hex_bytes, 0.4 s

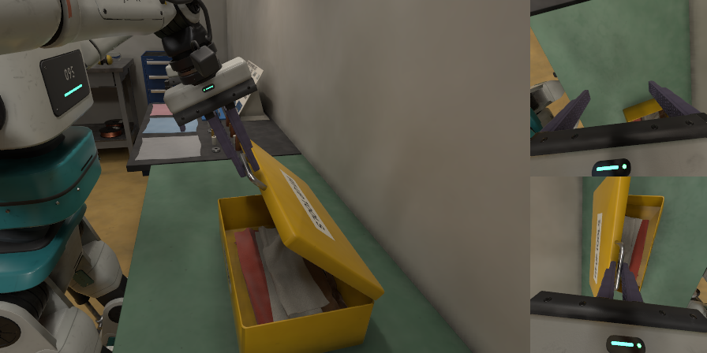R -25 231 482, 39 92 9, -89 40 -21, 13. L -157 269 838, 17 98 3, 98 -18 9, 128. Base. Camera 511, 1 46 89, 100 -3 0

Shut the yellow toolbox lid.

7FF9DA8F76958057FDE5F800800800800800800000800800800
